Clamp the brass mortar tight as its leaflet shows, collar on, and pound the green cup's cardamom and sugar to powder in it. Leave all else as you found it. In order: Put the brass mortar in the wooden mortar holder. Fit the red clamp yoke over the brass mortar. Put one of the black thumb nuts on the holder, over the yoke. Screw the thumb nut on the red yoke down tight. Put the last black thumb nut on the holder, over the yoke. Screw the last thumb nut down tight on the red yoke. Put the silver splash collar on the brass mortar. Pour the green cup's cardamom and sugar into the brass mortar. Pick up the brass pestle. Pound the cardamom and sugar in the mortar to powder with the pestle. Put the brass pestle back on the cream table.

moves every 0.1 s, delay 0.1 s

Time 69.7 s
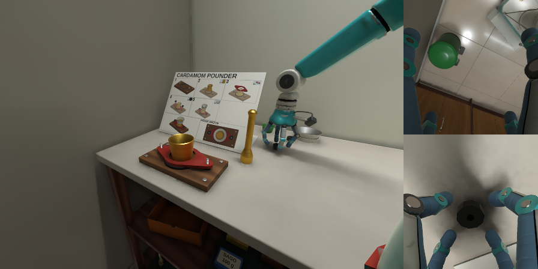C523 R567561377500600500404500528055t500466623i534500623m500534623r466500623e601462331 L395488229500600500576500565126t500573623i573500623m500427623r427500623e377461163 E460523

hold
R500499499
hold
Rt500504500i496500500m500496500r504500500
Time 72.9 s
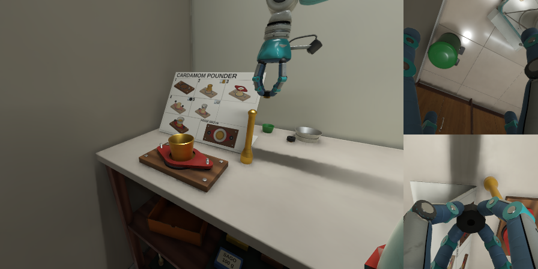C523 R543513363500600500408500461026t500481622i519500623m500520623r481500622e606452325 L395488229500600500576500565126t500573623i573500623m500427623r427500623e377461163 E460523

R454490474500464501500
R455491474500464500500
R455492474499464500500
R455495474499463501500
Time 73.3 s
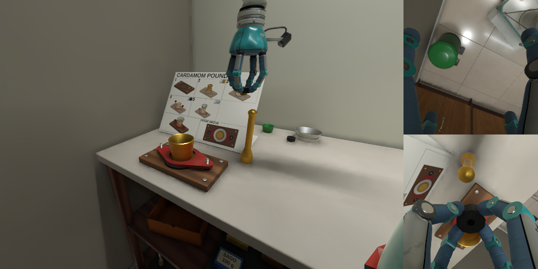C523 R523509351501600500443501418026t500481622i519500623m500520623r481500622e594449332 L395488229500600500576500565126t500573623i573500623m500427623r427500623e377461163 E460523

R456506475500465501500e463500516
R460520476500468501500e461503515
R472536483500477500500e469511513
R485548490500487500500e478518511
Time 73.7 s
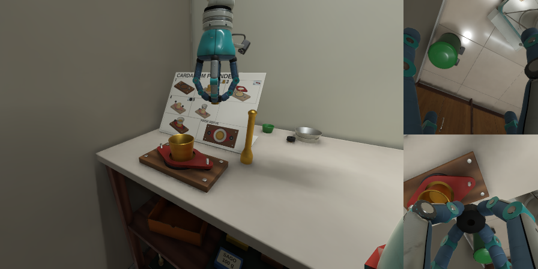C523 R505515341500600500490500400026t500481622i519500623m500520623r481500622e578449339 L395488229500600501576500565126t500573623i573500623m500427623r427500623e377461163 E460523

R495551495500494501500
R499545498
R501534499
R501521500
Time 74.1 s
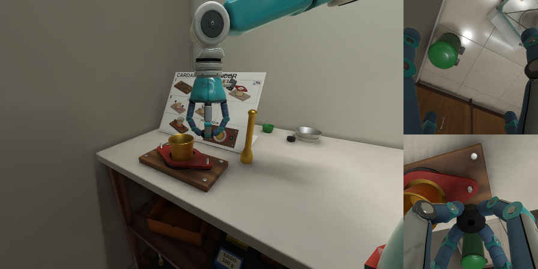C523 R502535339500600500499500400026t500481622i519500623m500520623r481500622e570458343 L395488229500600500576500565126t500573623i573500623m500427623r427500623e377461163 E460523

R501509500
hold
hold
R501507501
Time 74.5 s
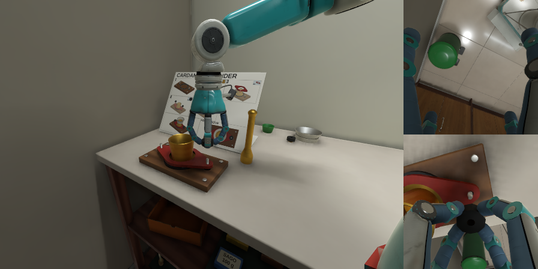C523 R502541339500600500498500400026t500481622i519500623m500520623r481500622e570461343 L395488229500600500576500565126t500573623i573500623m500427623r427500623e377461163 E460523

R501516501
R501518500
R500516500500497500500
R501510499500482500500e495504501
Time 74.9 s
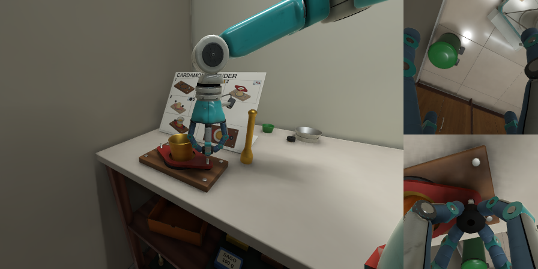C523 R502547340500600500498500400026t500481622i519500623m500520623r481500622e568464344 L395488229500600500576500565126t500573623i573500623m500427623r427500623e377461163 E460523

R501504499500466501500e497499500
R500500500501459502500
R500500500501458502500
R501501499501457501500
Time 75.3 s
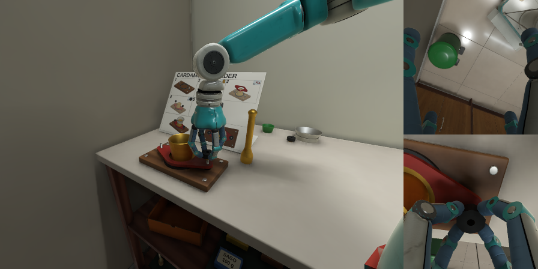C523 R502550340498600501547501412026t500481622i519500623m500520623r481500622e568464344 L395488229500600500576500565126t500573623i573500623m500427623r427500623e377461163 E460523

R501500499501457501500
R500500499502458501500
R501500499502458501500e500499500
R501500499502457500500
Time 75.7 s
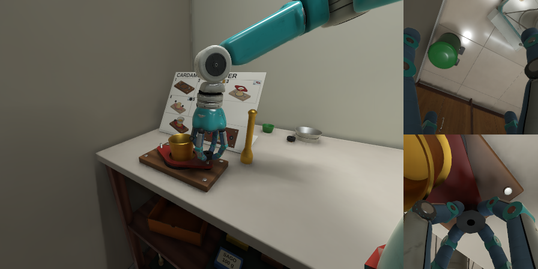C523 R502551340497600502591504458026t500481622i519500623m500520623r481500622e569466344 L395488229500600500576500565126t500573623i573500623m500427623r427500623e377461163 E460523

R500500499502460500500
R500500499501475500500
hold
hold
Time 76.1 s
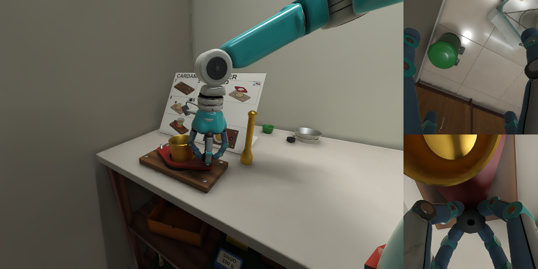C523 R502552339496600502600503503026t500481622i519500623m500520623r481500622e568466344 L395489229500600500576500565126t500573623i573500623m500427623r427500623e377461163 E460523

hold
R501501500500506501500
R501503500500515501500
R501502499499532501500e500501500
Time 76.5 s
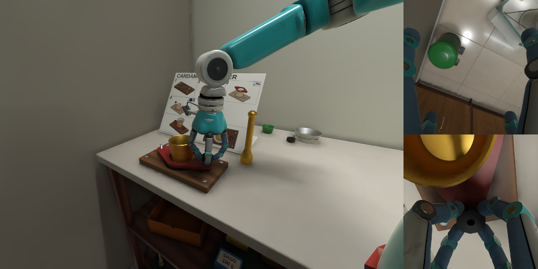C523 R502553340496600502600504496026t500481622i519500623m500520623r481500622e569466344 L395489229500600500576500565126t500573623i573500623m500427623r427500623e377461163 E460523

R501500500498549501500
R501500500498557501500
R501500500498558501500
R501500500498558501500e500501500
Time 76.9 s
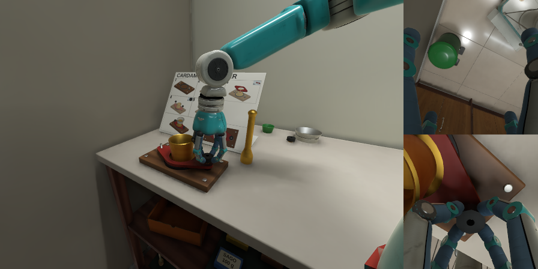C523 R502553340496600503572505431026t500481622i519500622m500520622r481500622e569467344 L395488229500600501576500565126t500573623i573500623m500427623r427500623e377461163 E460523

R501500500498558502500
R501500499498559502500
R501500500497559501500
R500500500497558501500e499501500
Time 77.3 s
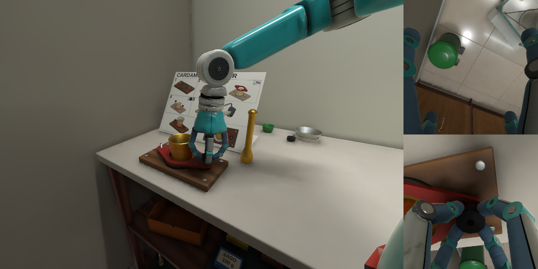C523 R502552340495600503503503400026t500481622i519500622m500520622r481500622e570467344 L395488229500600500576500565126t500573623i573500623m500427623r427500623e377461163 E460523

R500500500498558501500
R500499500498559501500
R500500500498559501500
R500500500498558502500e500502500
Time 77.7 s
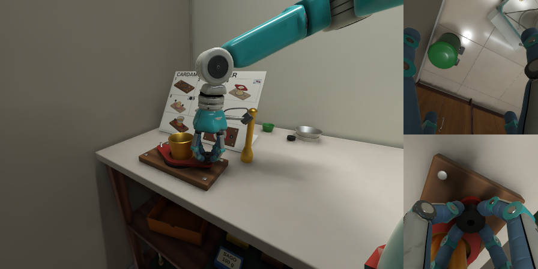C523 R502551340496600502418498443026t500481622i519500622m500520623r481500622e570467344 L395487229500600500576500565126t500573623i573500623m500427623r427500623e377460163 E460523

R500500500498558502500
R500500500498559502500
R500500500498559501500m501477488r523499487
R500500500497559501500e500502500
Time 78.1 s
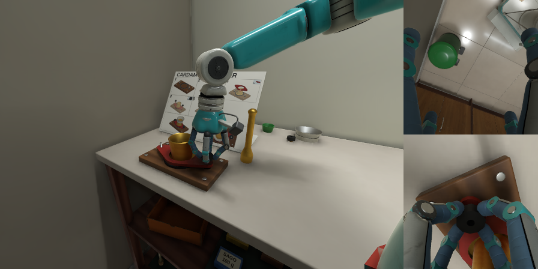C523 R502552340496600503404495528026t500481622i519500622m500520623r481500622e570469345 L395487229500600501576500565126t500573623i573500623m500427623r427500623e377461163 E460523

R501500500498559502500
R501500500498558502500
R500500500498558501500
R500500500498559501500e500503501
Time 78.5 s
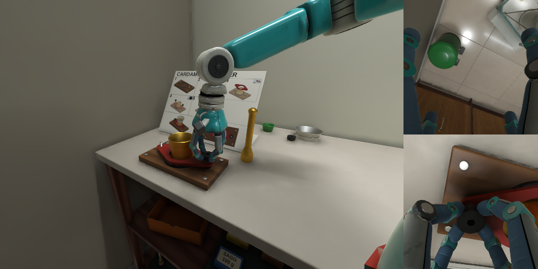C523 R502551340495600503451496587026t500481622i519500622m500520623r481500622e571469344 L395487229500600500576500565126t500573623i573500623m500427623r427500623e377460164 E460523

R501500500498559502500
R501500500498558502500e501501500 Le501498499
R501500500498558501500
R500500500497559501500i477499487m501477488
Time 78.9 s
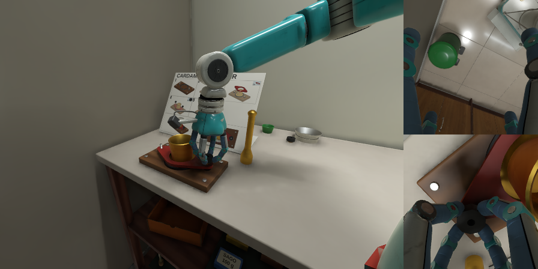C523 R502552340495600503546500589026t500481622i519500623m500520623r481500622e571471345 L395488229500600500576500565126t500573623i573500623m500427623r427500623e377460163 E460523

R501500500498555501500
R501500499499534501500
R501500499500512501500
hold
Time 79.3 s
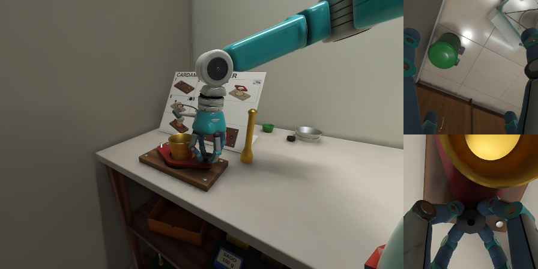C523 R502552340496600503589503545026t500481622i519500623m500520623r481500622e572473345 L395488229500600500576500565126t500573623i573500623m500427623r427500623e377460163 E460523

hold
R501499499501498501500t500512495i482500491m501482492r517500492
R501497499502494503500t500504499i493500498m500494498r506500498
R501495499503475502500t500499500i501500500m500501500r499500500e505494499
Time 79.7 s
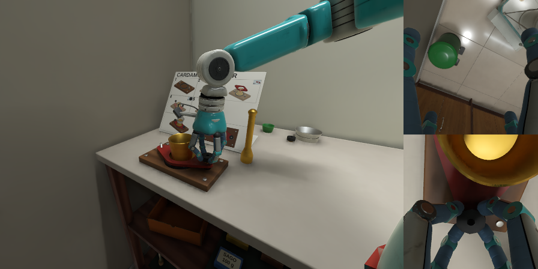C523 R502552340494600504589504545026t500480623i519500623m500520623r481500622e572473344 L395488229500600500576500565126t500573623i573500623m500427623r427500623e378460163 E460523

R501493500503455499500t500498500i502500500m500502500r498500500e500491500 Le499503501
R500493500504447498500t500498499i502500499m500503500r497500500e500491500
R500494499504445498500t500497499i503500499m500504499r496500499
R501496499504445498500t500496500i505500500m500504500r496500500
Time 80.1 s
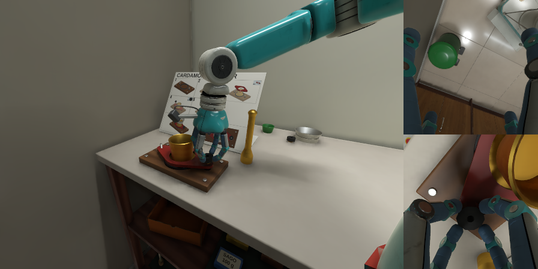C523 R502551340493600505543499590031t500478623i522500623m500522623r477500623e573471344 L395488229500600501576500565126t500573623i573500623m500427623r427500623e377461163 E460523

R501498500504445498500r496500500
R500499500504445498500
R501499499503445498500t500499500m500501500e499495500
R501499499503445498500m500501500
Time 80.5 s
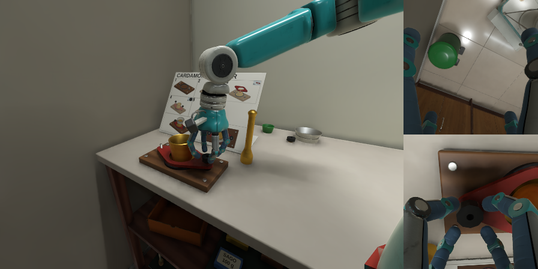C523 R502551340492600505472493596038t500474623i526500623m500525623r474500623e573470344 L395488229500600500576500565126t500573623i573500623m500427623r427500623e377461163 E460523

R500498500504445498500
R500499500504446498500
R500499500504445498500
R500499499504445498500e497496500
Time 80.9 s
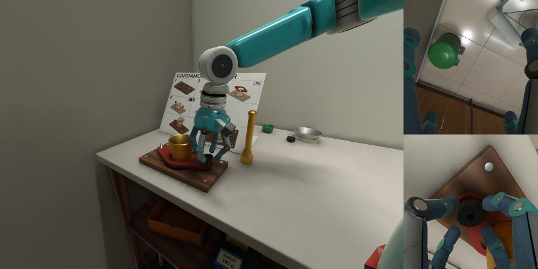C523 R502551340493600504406492534039t500474623i526500623m500526623r473500623e572469344 L395489229500600500576500565126t500573623i573500623m500427623r427500623e377461163 E460523

R501498499504445498500
R501498500504445498500
R501498500504445498500
R500499499504445498500e497496500
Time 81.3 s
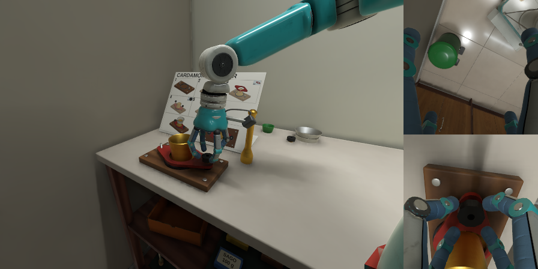C523 R502550340493600504407495462039t500474623i526500623m500526623r473500623e572467344 L395488229500600500576500565126t500573623i573500623m500427623r427500623e377461163 E460523

R500499499504445498500
R500499499504445498500
R501498500504446498500
R501498500504446498500e499496500
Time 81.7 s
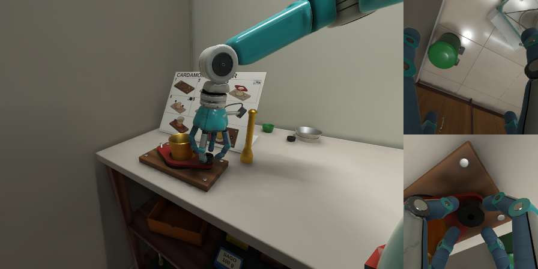C523 R502550339492600505476503403039t500474623i526500623m500526623r473500623e571466344 L395488229500600500576500565126t500573623i573500623m500427623r427500623e377461163 E460523

R500499499504445498500
R500499499504445498500
R501499500504445498500
R501500500504445498500e499497500
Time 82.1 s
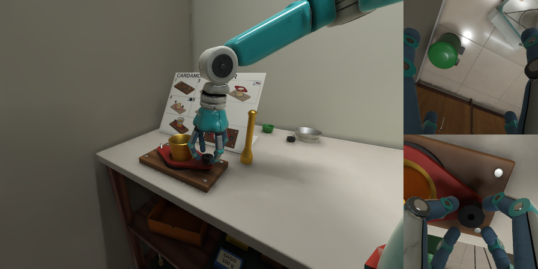C523 R502551340492600505555508417039t500474623i526500623m500526623r473500623e571465344 L395489229500600500576500565126t500573623i573500623m500427623r427500623e377461163 E460523

R500502499504445498500
R500504499504445498500
R501504500503449498500
R501502500502468499500
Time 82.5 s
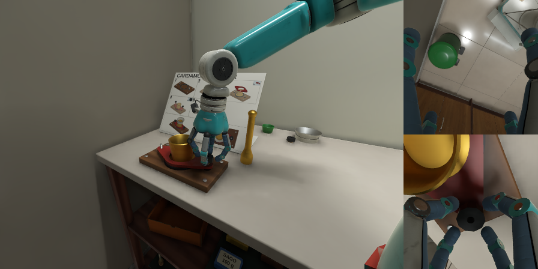C523 R502552340492600505598508485039t500474623i526500623m500526623r473500623e570465344 L395489229500600500576500565126t500573623i573500623m500427623r427500623e377461163 E460523

R500500499
hold
R500499499500500500500
Rt500504500i496500500m500496500r503500500
R501499500499502499500i495500500r504500500
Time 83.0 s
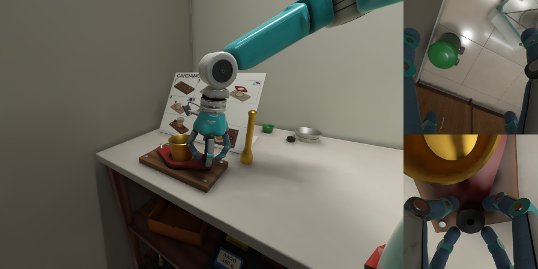C523 R502553340492600504600508504039t500474623i526500623m500526623r473500623e570465344 L395489229500600500576500565126t500573623i573500623m500427623r427500623e377461163 E460523

R501498500499503498500t500505500i495500500m500496500
R500498499499504499500t500505500i495500500m500496500r504500500
R500499500499509500500t500505500i495500500m500496500r504500500
R501499500499526500500t500501500i497500500m500496500e498498500
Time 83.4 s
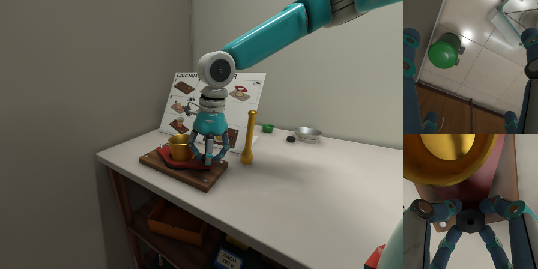C523 R502553339494600503600506500030t500479623i522500623m500522623r477500623e569465344 L395489229500600500576500565126t500573623i573500623m500427623r427500623e377461163 E460523

R501499499498544501500t500499500i500500499m500501500r501500501
R501499499497553501500t500507497i490500496m500491497r508500497
R501499500497555501500t500514493i481500490m500482491r517500491
R501499499498554501500t500518491i474500486m500476487r524500487e499500500
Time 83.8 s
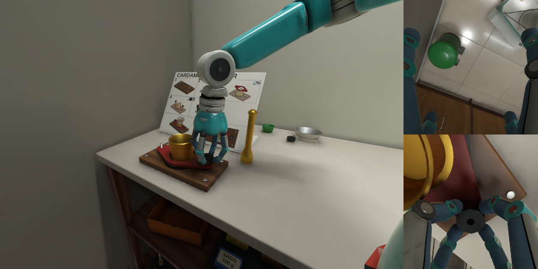C523 R502552340494600503583506445028t500479623i521500623m500521623r479500623e569465344 L395488229500600500576500565126t500573623i573500623m500427623r427500623e377461163 E460523

R500499499498554502500t500515493i479500489m500480490r520500490
R500498499497555502500t500512494i483500492m500484492r516500492
R500498499497555502500t500511495
R500499499497554501500
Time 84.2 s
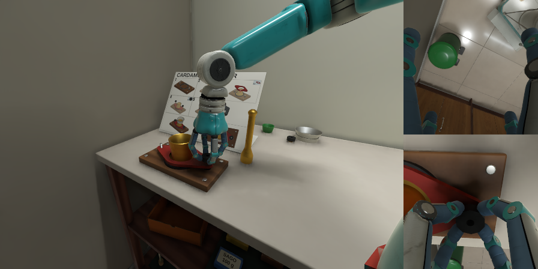C523 R502553340494600503516504401025t500481623i519500623m500520623r480500623e569466344 L395488229500600500576500565126t500573623i573500623m500427623r427500623e377461163 E460523

R500498499497554501500e500501500
R500498500497555502500
R500498500498555502500
R500499500498554502500
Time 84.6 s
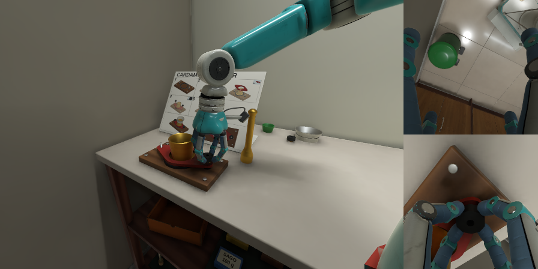C523 R502552339495600503447500415025t500481623i519500623m500520623r480500623e570467344 L395488229500600500576500565126t500573623i573500623m500427623r427500623e377461163 E460523

R500499500497554502500e501501500
R500498500497555502500t500512494i482500491m500482491r517500491
R500499500497555502500t500511495i483500492m500483492r516500492
R500499500497555502500t500513494i481500490m500481490r518500491
